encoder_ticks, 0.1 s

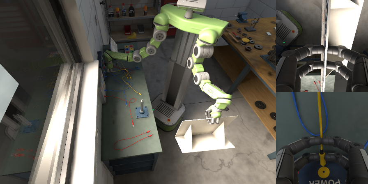R joints 57 21 18 57 143 115 40, 365 -627 43, 3 -3 -100, 71 70 0, 0, tips 19 -6 129, 18 5 129, -18 10 128, -18 -10 128. L joints 46 -18 90 45 110 159 -70, 366 492 241, 0 1 -100, 70 72 1, 0, tips 18 13 129, 18 -2 128, -18 -2 129, -18 13 129. Torso joints 756. Base. Camera 1126 437 1250, -48 -41 -78, -64 77 -1
2696,2292,2253,2691,3673,3352,2509,0,19,-6,129,18,5,129,-18,10,128,-18,-10,128,2571,1847,3070,2562,3299,3861,1248,0,18,13,129,18,-2,128,-18,-2,129,-18,13,129,756,0,0,2048

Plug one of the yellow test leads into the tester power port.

2692,2315,2239,2673,3681,3333,2527,0,19,14,112,18,-25,102,-18,-18,105,-18,18,105,2572,1844,3072,2565,3300,3861,1248,0,18,3,122,18,15,113,-18,15,114,-18,-5,117,756,0,0,2048
